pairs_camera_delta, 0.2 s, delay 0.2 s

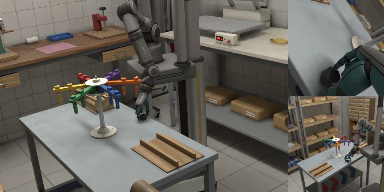R -5 96 1896, 9 93 36, -64 33 -69, 31, tips 13 9 104, 12 69 105, 6 36 62. Base. Camera 775, -9 -93 -35

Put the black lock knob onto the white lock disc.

position x=+0 y=+0 z=+0 grip=-8 thumb thumb_x=+0 thumb_y=+5 thumb_z=+0 index index_x=+0 index_y=-5 index_z=+0 middle middle_x=+0 middle_y=+0 middle_z=+0 | base forward=+0 left=+0 turn_left=+0.0
